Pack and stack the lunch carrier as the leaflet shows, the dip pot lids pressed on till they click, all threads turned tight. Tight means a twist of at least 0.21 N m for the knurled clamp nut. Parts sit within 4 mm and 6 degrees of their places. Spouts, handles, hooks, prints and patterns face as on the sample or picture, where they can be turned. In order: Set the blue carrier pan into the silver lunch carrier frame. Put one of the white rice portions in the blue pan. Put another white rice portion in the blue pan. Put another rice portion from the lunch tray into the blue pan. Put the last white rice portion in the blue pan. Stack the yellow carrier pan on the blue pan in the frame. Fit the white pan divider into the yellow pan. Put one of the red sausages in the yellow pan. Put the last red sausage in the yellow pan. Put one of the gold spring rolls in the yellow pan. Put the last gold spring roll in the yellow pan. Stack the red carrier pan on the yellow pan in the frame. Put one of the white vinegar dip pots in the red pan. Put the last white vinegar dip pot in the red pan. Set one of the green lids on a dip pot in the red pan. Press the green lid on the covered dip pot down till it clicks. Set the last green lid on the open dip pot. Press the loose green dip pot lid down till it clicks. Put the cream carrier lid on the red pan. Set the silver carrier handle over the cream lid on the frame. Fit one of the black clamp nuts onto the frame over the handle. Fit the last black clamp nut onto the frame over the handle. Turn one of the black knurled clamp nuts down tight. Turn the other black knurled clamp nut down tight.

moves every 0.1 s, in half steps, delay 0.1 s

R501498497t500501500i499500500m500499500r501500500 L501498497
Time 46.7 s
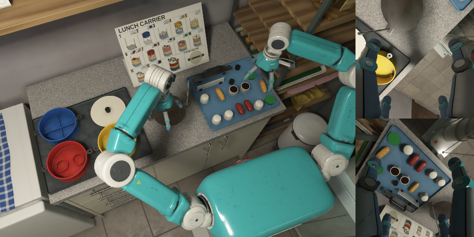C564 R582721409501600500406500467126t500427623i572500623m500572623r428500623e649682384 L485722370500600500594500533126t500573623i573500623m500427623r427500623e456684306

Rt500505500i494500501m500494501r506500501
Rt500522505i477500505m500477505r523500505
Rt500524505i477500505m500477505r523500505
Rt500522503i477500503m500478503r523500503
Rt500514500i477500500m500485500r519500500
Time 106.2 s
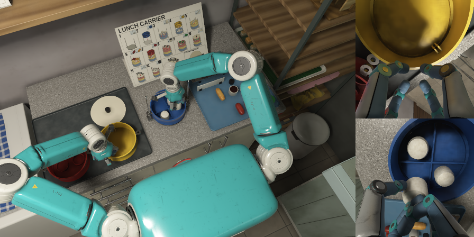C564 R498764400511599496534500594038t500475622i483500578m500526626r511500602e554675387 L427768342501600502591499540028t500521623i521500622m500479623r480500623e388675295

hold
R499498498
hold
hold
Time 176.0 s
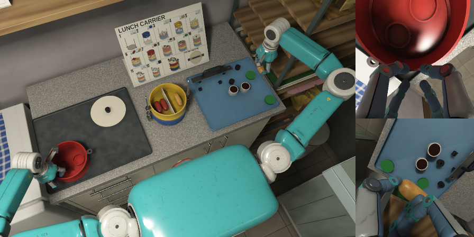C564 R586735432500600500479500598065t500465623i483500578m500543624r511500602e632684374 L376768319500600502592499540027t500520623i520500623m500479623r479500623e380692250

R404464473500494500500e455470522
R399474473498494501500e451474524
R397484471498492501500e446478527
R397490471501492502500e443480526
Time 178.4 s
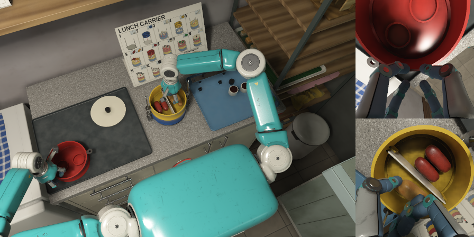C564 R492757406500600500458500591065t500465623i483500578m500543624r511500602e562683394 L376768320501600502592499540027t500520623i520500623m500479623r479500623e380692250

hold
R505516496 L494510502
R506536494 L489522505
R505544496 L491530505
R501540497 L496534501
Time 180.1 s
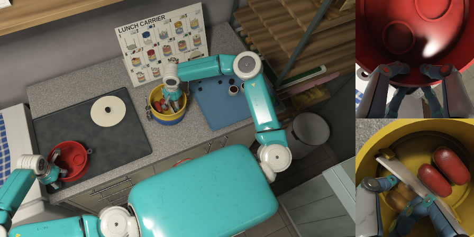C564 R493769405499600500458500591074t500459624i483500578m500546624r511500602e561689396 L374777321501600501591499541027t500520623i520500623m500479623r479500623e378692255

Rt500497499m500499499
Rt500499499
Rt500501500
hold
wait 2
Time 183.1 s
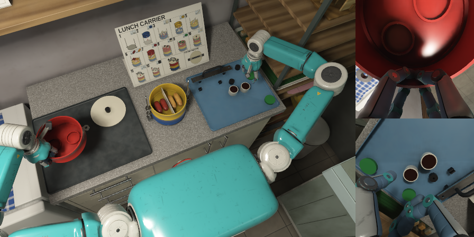C564 R579755434503600501458500591079t500454624i483500578m500546623r511500602e626686380 L386727328500600502591499541001t500506621i507500622m500491622r492500622e381685255

R513576502e495518512 L579448547500500500500
R504552501e495514510 L584460549
R501528497 L587472551
R501510497 L589480552502498499500t500472474i461500454m500540453
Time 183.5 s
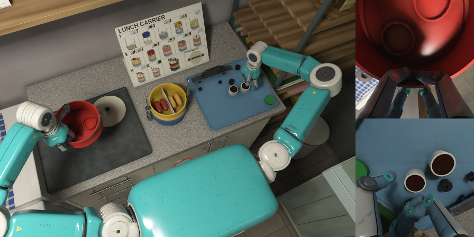C564 R582771435504600501458500591079t500454624i483500578m500546623r511500602e626691383 L404718339500600501591499540001t500506621i507500622m500491622r492500622e383676268

L589488552e529460573
L590494554e535460573
L590496554e540466575
L589498552e545474576
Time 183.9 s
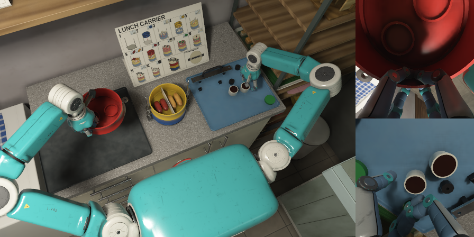C564 R582771435503600502458500591079t500454624i483500578m500546623r511500602e626691383 L424716351500600501591499541001t500507621i507500622m500491622r492500622e389668285

L589498552e548476575
L589496552500498500500
L590496554
L590498554502500499500t500472475r541500452
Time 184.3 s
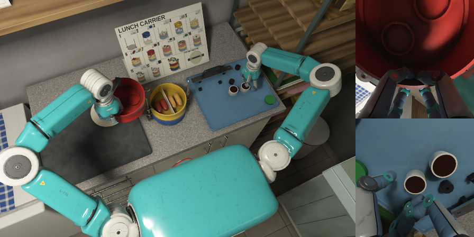C564 R582771435503600502458500591079t500454624i483500578m500546623r511500602e626691383 L443716363500600501591500542001t500507621i507500622m500491622r492500622e400662302

L590496554e568490565
R499498498 L589496552e576492562
L591496551
L590498554
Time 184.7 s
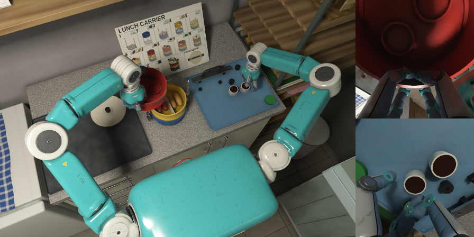C564 R582772435504600502458500591079t500454624i483500578m500546623r511500602e626692383 L463716375500600501591499541001t500507621i507500622m500491622r492500622e416660317

L585508551
L574524544503500501500
L546554526
L515580508e507524521
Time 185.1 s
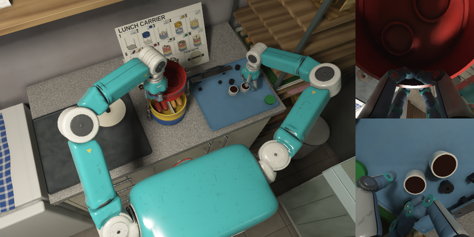C564 R582772435503600501458500591079t500454624i483500578m500546623r511500602e625692383 L481721386500600501591500541001t500506621i507500622m500491622r492500622e433664330

L499572498
L499546496t499473476m499540452
L501522497
L499508498
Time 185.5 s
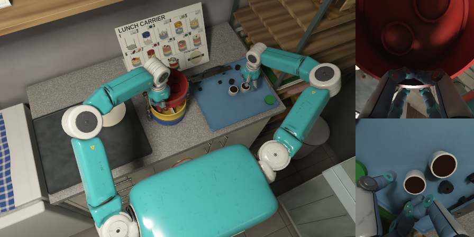C564 R582772435503600501458500591079t500454624i483500578m500546623r511500602e625692383 L482735387500600501591500541001t500507621i507500622m500491622r492500622e434668334

L499500498
L499496498502498499500
hold
L501496497502500499500
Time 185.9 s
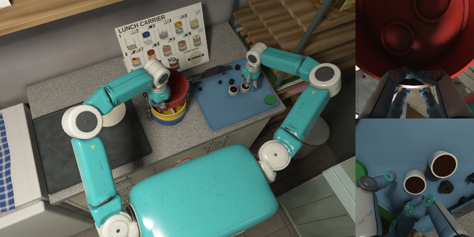C564 R582772435503600501458500591079t500454624i483500578m500546623r511500602e625692383 L482736387500600501591499542001t500507621i507500622m500491622r492500622e433669334

hold
hold
L499504498502502499500
L499514498503504497500
L499516498
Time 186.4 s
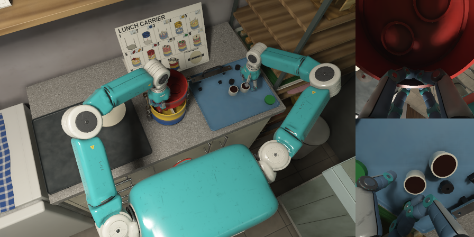C564 R582772435503600501458500591079t500454624i483500578m500546623r511500602e625692383 L482736387500600502591499541001t500507621i507500622m500491622r492500622e433669334

L501514497
L501512497
L501508497t499473477i461499454m499540452r541499452
L501502497
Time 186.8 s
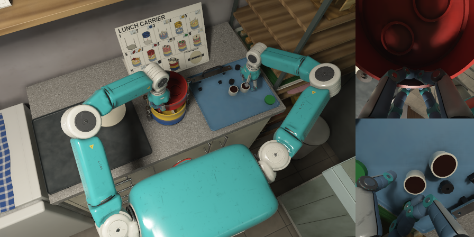C564 R582772435503600501458500591079t500454624i483500578m500546623r511500602e625692383 L482740387502600502592497540001t500507621i507500622m500491622r492500622e432671335

hold
Lt499473477i461499453m499540451r541499452
hold
Rt500506500m500495500 L499496498
Rt500509500
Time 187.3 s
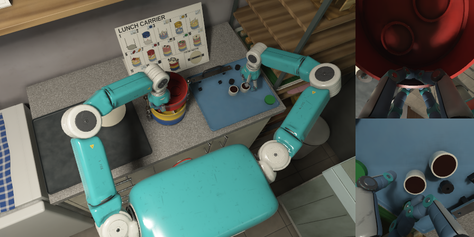C564 R582772435503600501458500591079t500454624i483500578m500546623r511500602e625692383 L482741387502600502592497540001t500507621i507500622m500491622r492500622e432671335

hold
Rt500508499m500496500
Rm500496500
Rt500504500
